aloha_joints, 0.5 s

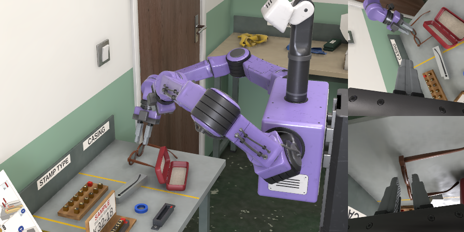R joints 98 47 65 72 104 69 90, 624 -263 67, 13 39 -91, -99 12 -9, 24. L joints 150 39 52 120 117 31 -89, 477 0 334, 42 -64 -64, -35 53 -77, 0. Torso joints 732. Base. Camera -28 1593 1074, 25 -87 -42, -96 -27 -1
[2.614, 0.678, 0.911, 2.094, 2.039, 0.538, -1.556, 0.00, 1.712, 0.818, 1.132, 1.258, 1.807, 1.208, 1.576, 0.26, 0.732, 0.000, 0.000, 0.000]

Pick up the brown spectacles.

[2.614, 0.678, 0.912, 2.093, 2.039, 0.538, -1.557, 0.00, 1.701, 0.811, 1.133, 1.253, 1.809, 1.195, 1.578, 0.06, 0.732, 0.000, 0.000, 0.000]
